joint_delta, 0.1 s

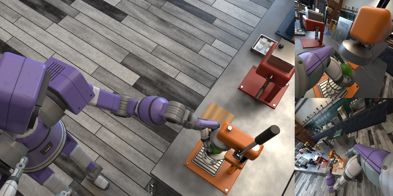R joints 138 46 -49 96 -63 91 -79, 308 -72 662, -16 84 -51, 97 3 -25, 96, tips 15 -12 123, 21 106 124, 4 106 125, -13 107 122. L joints 32 26 15 108 13 -71 76, 566 400 190, 72 -33 -60, -41 -91 1, 33, tips 15 -13 125, 15 -76 125, 7 -45 63, -10 -42 56. Torso joints 511. Camera 566 -51 1294, -27 37 -89, 81 59 0

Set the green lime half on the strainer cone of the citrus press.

R499500500501500499501500 L481518514522520490505503t501501500i500499500m500500500r500500500
